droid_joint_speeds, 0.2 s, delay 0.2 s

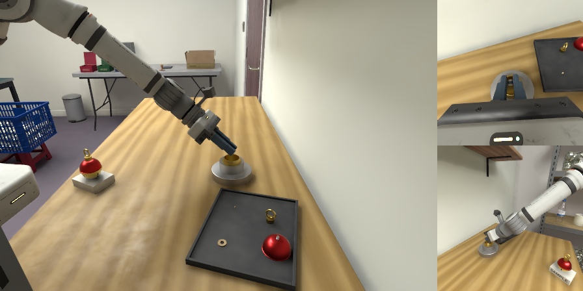R joints -29 41 93 -86 26 -70, 742 264 957, 76 -8 -64, -11 -99 0, 12. Torso joints 483. Camera 803 -369 1272, -13 89 -43, 99 14 -1

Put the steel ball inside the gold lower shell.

[0.00, 0.11, -0.02, -0.19, -0.01, 0.20, 0.92, 0.000]
